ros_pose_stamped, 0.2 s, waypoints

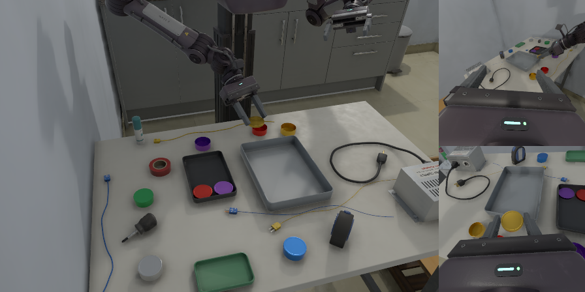R 539 -216 95, 80 19 -57, 19 -98 -6, 51. L 443 140 266, 69 -69 -22, -72 -62 -29, 110. Base. Camera 1319 -636 686, -73 28 -62, 37 93 -1
right_pose: {position: {x: 0.5386, y: -0.2159, z: 0.0952}, orientation: {x: -0.884, y: -0.070, z: -0.457, w: 0.070}}
right_gripper: {position: 0.0512}
left_pose: {position: {x: 0.4432, y: 0.1397, z: 0.2657}, orientation: {x: 0.666, y: -0.408, z: 0.606, w: 0.150}}
left_gripper: {position: 0.1100}
base: {forward: 0.0000, left: 0.0000, turn_left: 0.000}

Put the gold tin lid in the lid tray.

right_pose: {position: {x: 0.5459, y: -0.2706, z: 0.0957}, orientation: {x: -0.886, y: -0.006, z: -0.460, w: 0.054}}
right_gripper: {position: 0.0463}
left_pose: {position: {x: 0.4432, y: 0.1400, z: 0.2657}, orientation: {x: 0.666, y: -0.408, z: 0.606, w: 0.150}}
base: {forward: -0.0002, left: -0.0002, turn_left: 0.000}
